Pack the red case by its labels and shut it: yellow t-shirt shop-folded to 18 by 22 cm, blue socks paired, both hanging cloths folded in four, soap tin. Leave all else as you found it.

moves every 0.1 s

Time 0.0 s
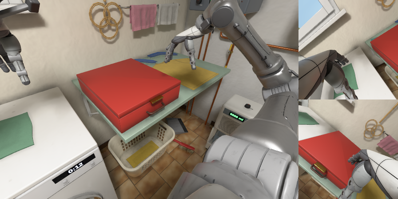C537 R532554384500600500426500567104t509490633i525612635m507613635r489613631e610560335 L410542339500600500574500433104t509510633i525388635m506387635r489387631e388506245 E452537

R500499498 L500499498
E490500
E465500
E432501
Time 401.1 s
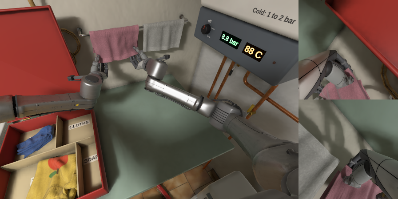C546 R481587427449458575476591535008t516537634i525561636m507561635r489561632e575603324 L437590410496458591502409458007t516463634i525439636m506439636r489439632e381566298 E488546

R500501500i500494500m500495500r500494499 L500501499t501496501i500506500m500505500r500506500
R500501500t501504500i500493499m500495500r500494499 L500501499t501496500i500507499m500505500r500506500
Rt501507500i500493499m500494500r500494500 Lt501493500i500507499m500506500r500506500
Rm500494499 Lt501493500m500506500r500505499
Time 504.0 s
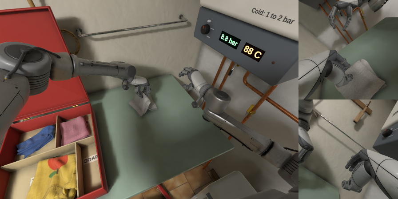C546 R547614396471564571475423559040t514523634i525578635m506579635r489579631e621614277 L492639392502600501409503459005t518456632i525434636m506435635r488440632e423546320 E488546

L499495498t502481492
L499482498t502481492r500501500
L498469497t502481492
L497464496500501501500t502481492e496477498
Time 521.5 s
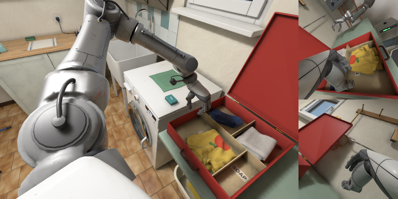C543 R670615270547564560539423551040t514523634i525578635m506579635r489579631e604615147 L557620361501600500419501558032t515473634i525425636m506425635r488425631e465525371 E549543

hold
hold
hold
R497497498
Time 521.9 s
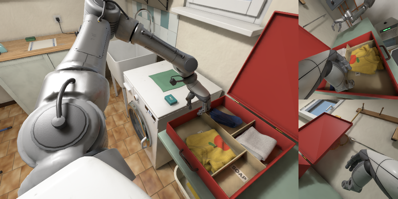C543 R669616270547564561539424551040t514523634i525578635m506579635r489579631e603615147 L556621361500600500419500558032t515473634i525425636m506425635r488425631e462525371 E549543

hold
hold
hold
hold
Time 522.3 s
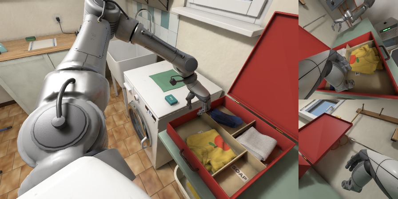C543 R670615270547564560539423551040t514523634i525578635m506579635r489579631e603615147 L556620361500600500419500558032t515473634i525425636m506425635r488425631e462525371 E549543

hold
R499498499 L499498499
R499494499e501496502 L499494499e502497500
R499488499e501489502 L499488499e502490501
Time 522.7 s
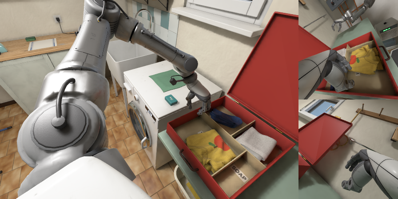C543 R670615270547564561539423551040t514523634i525578635m506579635r489579631e603616146 L556620361500600500419500558032t515473634i525425636m506425635r488425631e462525371 E549543

R499480499e501482502 L499481499e502483501
R499475499e503477501 L499475499e501479500
R499473499e504475501 L499474499e501479500
R499475499e503476501 L499475499e501479500
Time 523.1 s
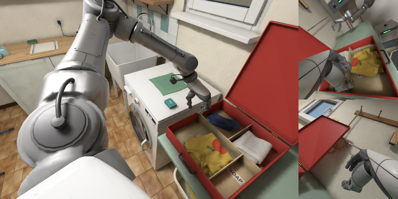C543 R670614270547564561539423551040t514523634i525578635m506579635r489579631e604615146 L556619361500600500419500558032t515473634i525425636m506425635r488425631e462526371 E549543

R499478500e501479502 L499478499e502480501
R499479500e501480503 L499478500e503480501
R500478499e501479502 L499478500e502480501
R500478499e501479502 L499479499e503481501
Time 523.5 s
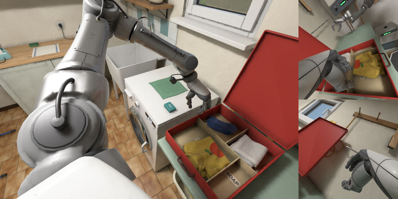C543 R670614270547564560539423551040t514523634i525578635m506579635r489579631e604615146 L556619361500600500419500558032t515473634i525425636m506425635r488425631e461525371 E549543

R499478499e501479502 L499478498e503481501
R498479499e500481503 L499479499e503481501
R499483499e497484504 L499484500e504483501
R499491499e497491504 L499491499e505489501
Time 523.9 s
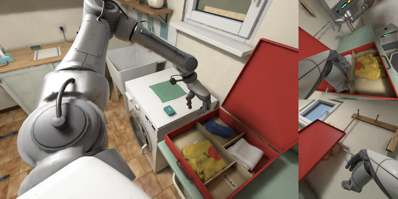C543 R670615270547564560539423551040t514523634i525578635m506579635r489579631e604616146 L556620361500600500419500558032t515473634i525425636m506425635r488425631e462526371 E549543

hold
hold
hold
hold
hold
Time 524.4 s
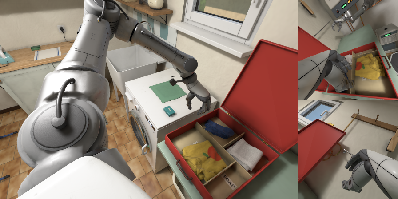C543 R670615269547564560539423551040t514523634i525578635m506579635r489579631e603615146 L556620361500600500419500558032t515473634i525425636m506425635r488425631e462525371 E549543

E490501
E466504
E437508
E419510
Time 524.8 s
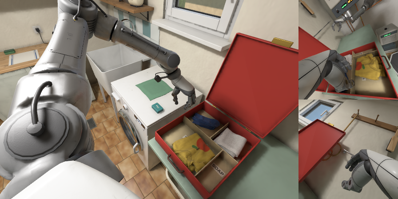C544 R661615296537564567531423557040t514523634i525578635m506579635r489579631e614615164 L534620368500600500411500545032t515473634i525425636m506425635r488425631e440524363 E540544

E421510
E445507
hold
hold
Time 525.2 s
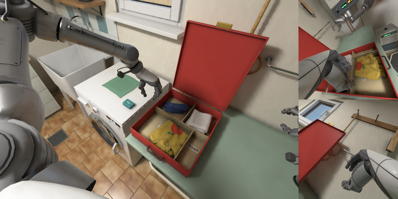C546 R641614332520564574517423562040t514523634i525578635m506579635r489579631e626614193 L501619373500600500403500523032t515473634i525425636m506425635r488425631e410524346 E526546

hold
hold
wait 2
L497502504500493500500t500502500i500499500m500499500r500499500
L494506509500485500500t499505500i500495500m500495500r500495500
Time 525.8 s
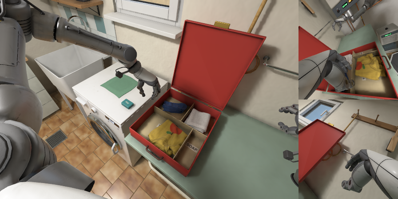C546 R640614333520564574517423562040t514523634i525578635m506579635r489579631e626614193 L499620373500600500402500519032t515473634i525425636m506425635r488425631e409523345 E526546

L493507510500482500500t499508500i500492500m500492500r500492500
L492507510501482500500t498510500i500490500m500490500r500489500
L492507511501482500500t498511500i500489500m500489500r500489500
L493507511501483500500t498511500i500489500m500489500r500489500e509489501
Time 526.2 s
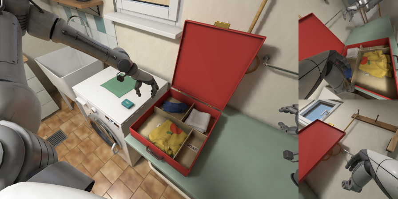C546 R640614333520564574517423562040t514523634i525578635m506579635r489579631e626614193 L496623379500600500400500492054t513484634i525414636m506414635r488413631e411518345 E526546

L494506509500484500500t498511500i500489500m500489500r500489500e498503500
L494507505500485499500t498511500i500489500m500489500r500489500e483523498
L492508506500485499500t498511500i500489500m500489500r500489500e474535496
L490508509501483499500t498511500i500489500m500489500r500489500e477538496
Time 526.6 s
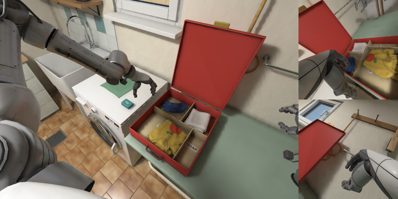C546 R640614333520564574517423562040t514523634i525578635m506579635r489579631e626614193 L494626382500600499405499469081t511498634i525400636m506400635r488399631e405525344 E526546

L490508511501482500500t499509500i500491500m500491500r500491500e481534496
L492509511501482500500e487529497
L493509510501482499500
L492509510501482499500
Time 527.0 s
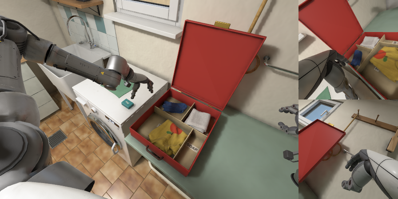C546 R640614333520564574517424562040t514523634i525578635m506579635r489579631e627614193 L491630387500600500416500445099t509507634i525391636m506391635r488391632e399537342 E526546

R500498499 L491508510500483500500
L491508510500483500500
L491509509501482500500
L492509509501482500500
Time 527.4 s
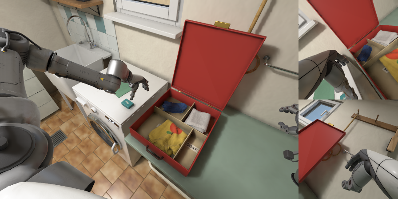C546 R640614333520564574517423562040t514523634i525578635m506579635r489579631e627614194 L487634392500600500434500425099t509506634i525391636m506391635r488391632e397544341 E526546

L492509509500483500500
L491510509500483500500
L491510509501483500500
L491510508501483500500
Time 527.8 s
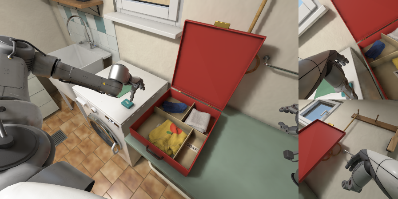C546 R640614333520564574517423562040t514523634i525578635m506579635r489579631e627614194 L483639397500600500456500410099t509506634i525391636m506391635r488391632e397550342 E526546

L491510508500483500500
L491509509500482500500e510509506
L491510509500482500500
L491510509501483501500
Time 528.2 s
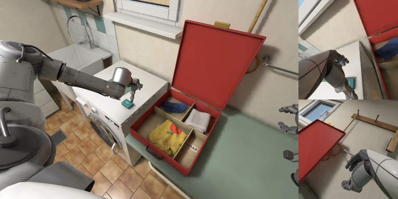C546 R640614333520564574517423562040t514523634i525578635m506579635r489579631e626614194 L480644401501600500481500402099t509506634i525391636m506391635r488391632e400554343 E526546

L490511508501483501500
L491510508500483500500
L491510509500483500500
L490511509500483500500
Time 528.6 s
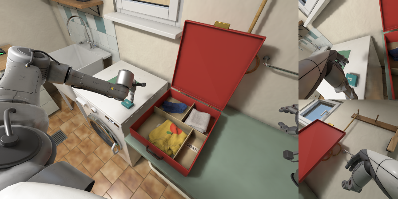C546 R640614333520564574517423562040t514523634i525578635m506579635r489579631e626614193 L476649405501600500507500400099t509506634i525391636m506391635r488391632e403560345 E526546

L490511508501483501500
L490511508501482501500e513511505
L490511509500482500500e515510506
L490511509500483500500e514511505
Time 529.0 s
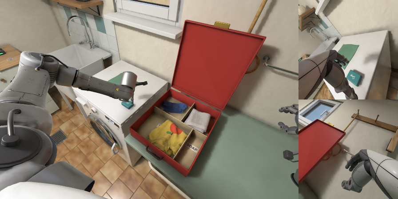C546 R640614333520564574517423562040t514523634i525578635m506579635r489579631e626614193 L471654409501600500533500406099t509506634i525391636m506391635r488391632e408564346 E526546

L491512509500483500500e514513504
L490512508501482501500e517514505
L490512508501482501500e518513505
L489512508500483500500
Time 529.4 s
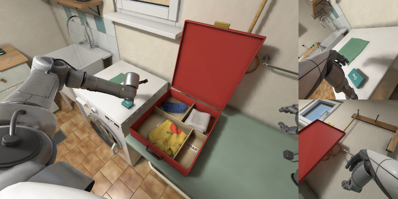C546 R640614333520564574517423562040t514523634i525578635m506579635r489579631e626614193 L467660414500600500556500417099t509506634i525391636m506391635r488391632e414569348 E526546

L489511508500484500500
L490511508500484500500
L491509507500486501500
L493507505501489501500
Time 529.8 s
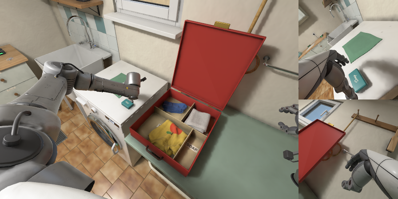C546 R640614333520564574517423562040t514523634i525578635m506579635r489579631e626614193 L463665417500600499574499433099t509506634i525391636m506391635r488391632e419574349 E526546

L496504502501493500500
hold
hold
hold
